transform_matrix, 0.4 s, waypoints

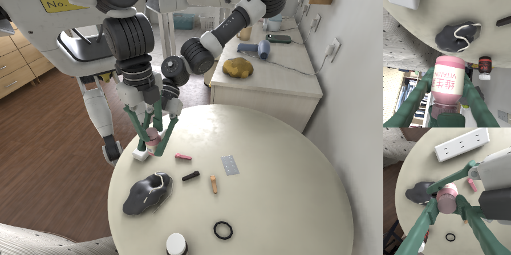R 519 32 196, 0 -1 -100, -37 93 -1, 34. L 530 17 138, 51 -63 -59, 78 63 -1, 39. Camera 912 -50 570, -64 34 -69, 49 87 -2
right matrix: -0.929 -0.370 0.004 0.519 -0.370 0.929 -0.007 0.032 -0.001 -0.008 -1.000 0.196; gripper: 0.034
left matrix: -0.374 0.777 0.507 0.530 0.452 0.630 -0.631 0.017 -0.810 -0.006 -0.587 0.138; gripper: 0.039

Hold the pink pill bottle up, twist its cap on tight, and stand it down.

right matrix: -0.929 -0.370 0.004 0.519 -0.370 0.929 -0.006 0.032 -0.001 -0.007 -1.000 0.196; gripper: 0.025
left matrix: -0.387 0.756 0.528 0.529 0.442 0.655 -0.613 0.019 -0.809 -0.004 -0.588 0.137; gripper: 0.031
